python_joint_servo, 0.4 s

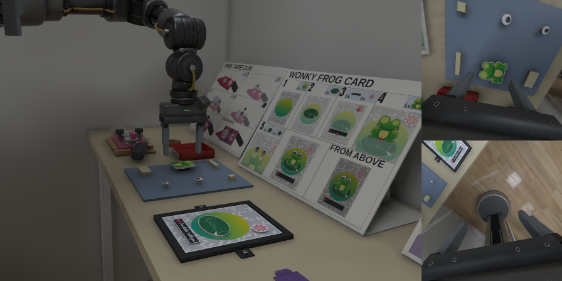R joints 131 10 -86 129 -69 37 -141, 313 -47 328, 0 0 -100, 0 -100 0, 110. L joints 101 55 -118 108 -69 0 84, 470 403 57, 0 0 -100, -84 -55 0, 76. Torso joints 709. Base. Camera 671 -461 306, -14 96 -24, 99 16 4
right.servo_j([2.290, 0.168, -1.496, 2.259, -1.205, 0.652, -2.468])
right.gripper.move(0.110)
left.servo_j([1.757, 0.957, -2.065, 1.878, -1.210, 0.000, 1.473])
left.gripper.move(0.076)
torso.move(0.709)
base.move(0.000, 0.000, 0.000)

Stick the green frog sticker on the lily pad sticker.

left.servo_j([1.752, 0.966, -2.068, 1.878, -1.208, -0.005, 1.463])
